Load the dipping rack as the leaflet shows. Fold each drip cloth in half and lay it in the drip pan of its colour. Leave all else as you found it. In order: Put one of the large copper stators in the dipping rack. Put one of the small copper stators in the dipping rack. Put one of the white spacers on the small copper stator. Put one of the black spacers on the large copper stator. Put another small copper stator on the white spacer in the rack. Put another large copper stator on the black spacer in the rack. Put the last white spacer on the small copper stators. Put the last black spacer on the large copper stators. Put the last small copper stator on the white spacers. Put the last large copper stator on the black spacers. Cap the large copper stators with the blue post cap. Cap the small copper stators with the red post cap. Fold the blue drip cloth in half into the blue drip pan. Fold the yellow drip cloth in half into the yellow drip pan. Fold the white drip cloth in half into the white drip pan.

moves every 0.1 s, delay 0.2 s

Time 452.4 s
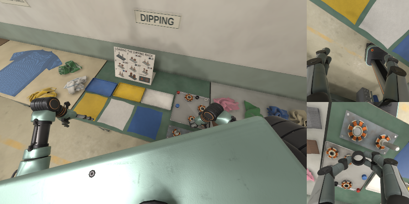C561 R574675298500600500401500486025t500479645i512521646m488520646e619596236 L380660302500600499597500522126t500575645i512426647m488426647e393613225

hold
hold
hold
hold
R502499487
R503501475
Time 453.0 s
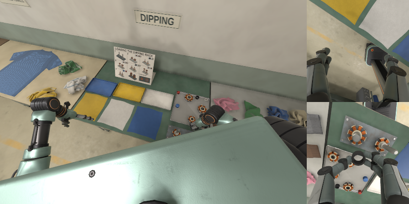C561 R574675296500600499401500488025t500479645i512521646m488520646e620595235 L380660302500600499597500522126t500575645i512426647m488426647e393613225

R504506470
R504510475
R503508484
R501503494
hold
